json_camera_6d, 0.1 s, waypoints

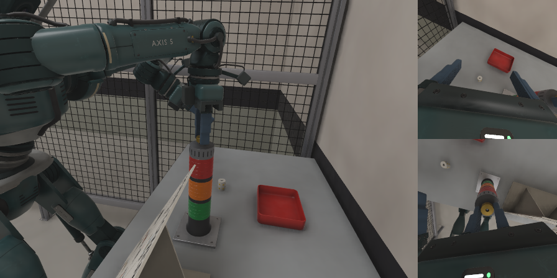R -16 -7 526, -5 93 36, 32 36 -88, 28. L -6 -78 696, 78 54 31, 11 37 -92, 110. Base. Camera 1217, 5 -93 -36
{"right": {"position": [-0.016, -0.007, 0.526], "rotation": [0.945, -0.073, 0.317, 0.322, 0.359, -0.876], "gripper": 0.028}, "left": {"position": [-0.006, -0.078, 0.696], "rotation": [0.610, -0.757, -0.233, 0.111, 0.373, -0.921], "gripper": 0.110}, "base": [0.000, 0.000, 0.000]}

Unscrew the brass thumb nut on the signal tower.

{"right": {"position": [-0.015, -0.007, 0.526], "rotation": [0.940, 0.166, -0.297, -0.337, 0.327, -0.883], "gripper": 0.035}, "left": {"position": [-0.005, -0.078, 0.696], "rotation": [0.610, -0.761, -0.222, 0.120, 0.365, -0.923], "gripper": 0.110}, "base": [0.000, -0.001, -0.001]}
